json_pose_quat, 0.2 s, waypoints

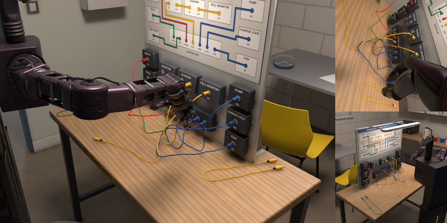R 540 -308 1030, 27 -21 -94, 42 90 -8, 15, tips 13 20 104, 13 59 105, 6 36 62, -8 34 55, -18 33 50. Base. Camera 113 -1177 1568, 34 83 -45, 93 -38 0
{"arm": {"position": [0.540, -0.308, 1.030], "rotation": [0.159, 0.206, 0.963, -0.075], "gripper": 0.015, "thumb": [0.013, 0.020, 0.104], "index": [0.013, 0.059, 0.105], "middle": [0.006, 0.036, 0.062], "ring": [-0.008, 0.034, 0.055], "little": [-0.018, 0.033, 0.050]}, "base": [0.000, 0.000, 0.000]}

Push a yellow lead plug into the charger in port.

{"arm": {"position": [0.555, -0.329, 1.006], "rotation": [0.037, 0.414, 0.905, -0.087], "thumb": [0.013, 0.019, 0.104], "middle": [0.006, 0.037, 0.062], "little": [-0.017, 0.033, 0.050]}}
